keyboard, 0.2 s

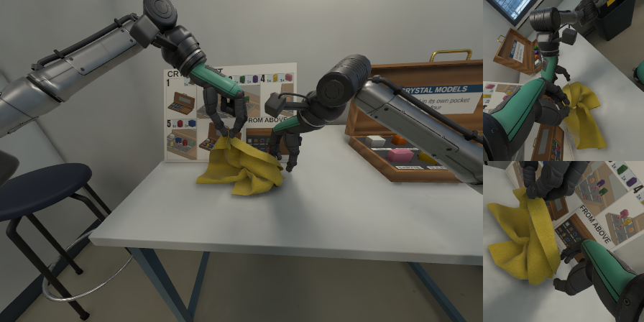R 97 219 359, 0 100 2, -35 -2 94, 42, tips 15 19 124, 24 75 125, 6 75 125, -10 40 66, -22 39 60. L -38 127 347, -2 100 0, -100 -2 2, 0, tips 16 -42 122, 23 -58 124, 6 -56 124, -10 -43 56, -22 -42 51. Base. Head 6 5. Camera 266, -2 51 86, 100 5 0

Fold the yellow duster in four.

R> x1
